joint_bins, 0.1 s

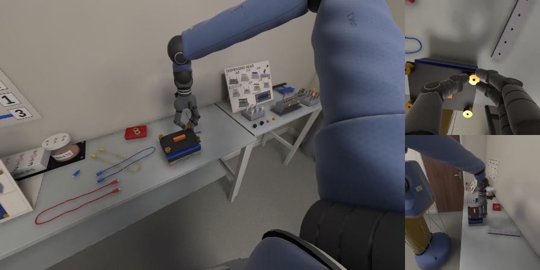R joints 126 34 -129 112 -64 21 -119, 722 -206 119, 0 0 -100, 21 -98 0, 12, tips 0 -18 176, 15 16 177, -15 18 178. Torso joints 619. Base. Camera 134 -38 592, 69 -29 -66, -39 -92 0

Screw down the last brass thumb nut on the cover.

127 128 130 128 126 127 166 1 128 128 128 128 128 128 128 128 128 127 128 128 128
